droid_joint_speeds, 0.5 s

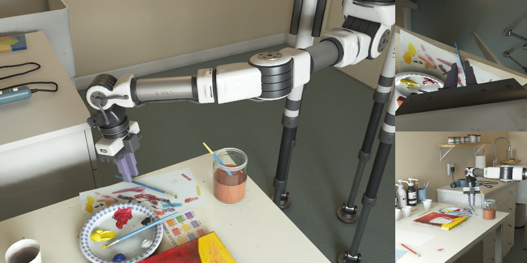R joints 27 91 99 49 87 94 22, 665 -496 28, 2 19 -98, -99 15 1, 16. Torso joints 548. Camera 1333 -111 675, -78 -25 -57, -30 95 0

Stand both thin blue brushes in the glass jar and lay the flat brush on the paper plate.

[0.00, -0.02, 0.01, 0.00, 0.01, -0.03, -0.02, 1.00, 0.000]
